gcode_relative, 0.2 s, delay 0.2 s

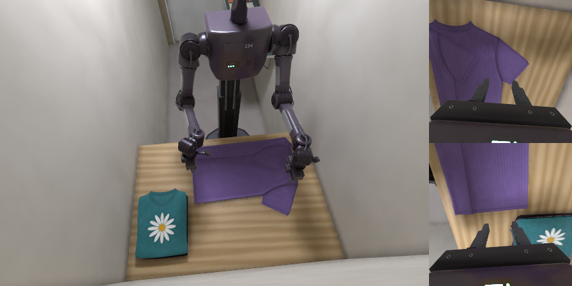R 484 -297 1023, 1 0 -100, 100 -3 1, 50. L 608 193 1024, 1 1 -100, 100 -2 1, 50. Base. Camera 962 -210 2075, -50 4 -87, 13 99 -3

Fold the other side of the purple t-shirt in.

T1 G91 G1 X-0.6 Y0.2 Z0.4
T2 G91 G1 X-0.5 Y0.2 Z0.3
M100 (base) 35.4 -0.9 0.1
